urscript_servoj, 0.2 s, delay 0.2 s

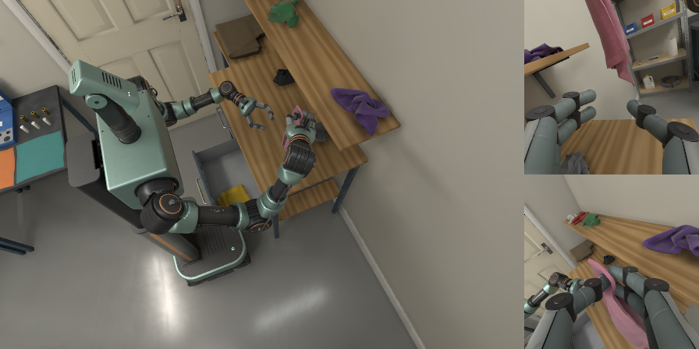R joints 46 7 111 63 -100 88, 570 -75 1342, 41 82 -40, 80 -54 -27, 0, tips 0 -9 146, 12 4 148, -12 4 147. L joints -1 23 105 99 -61 -7, 512 133 1079, 43 -90 -11, -84 -35 -43, 37, tips 0 28 146, 12 -27 146, -12 -27 146. Torso joints 807. Base. Camera 286 -612 2148, 10 43 -90, 93 -35 -6
servoj([0.8078, 0.1217, 1.9395, 1.1074, -1.7466, 1.5306]) # right
rq_move(255) # right
set_thumb([0.000, -0.009, 0.146]) # right
set_index([0.012, 0.004, 0.148]) # right
set_middle([-0.012, 0.004, 0.147]) # right
servoj([-0.0125, 0.4025, 1.8336, 1.7251, -1.0672, -0.1186]) # left
rq_move(180) # left
set_thumb([0.000, 0.028, 0.146]) # left
set_index([0.012, -0.027, 0.146]) # left
set_middle([-0.012, -0.027, 0.146]) # left
set_torso([0.807])
set_base([0.000, 0.000, 0.0000])

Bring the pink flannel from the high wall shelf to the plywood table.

servoj([0.8122, 0.1046, 1.9336, 1.0904, -1.7615, 1.7497]) # right
set_thumb([0.000, 0.015, 0.133]) # right
set_index([0.012, -0.017, 0.137]) # right
set_middle([-0.012, -0.013, 0.137]) # right
servoj([-0.0290, 0.3955, 1.8453, 1.7220, -1.0521, -0.1347]) # left
rq_move(179) # left
set_index([0.012, -0.027, 0.147]) # left
set_middle([-0.012, -0.027, 0.147]) # left
set_base([0.000, 0.000, -0.0002])
